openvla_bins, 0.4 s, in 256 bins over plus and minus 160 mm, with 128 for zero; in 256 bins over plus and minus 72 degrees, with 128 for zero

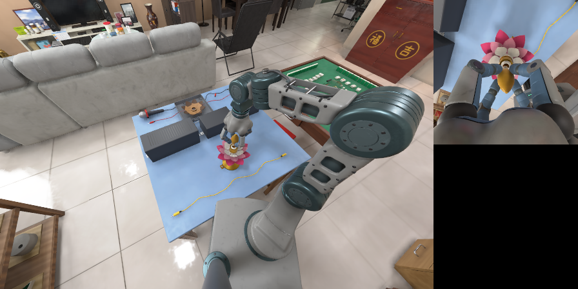R 82 -23 644, 0 56 83, 29 80 -53, 29, tips 0 -23 157, 24 0 157, 0 25 157, -25 0 157. Base. Head 8 56. Camera 746, 0 -56 -83

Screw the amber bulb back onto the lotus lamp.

128 135 137 128 128 128 23 128 128 128 128 128 128 128 128 128 128 128 128 128 128 128 128 128
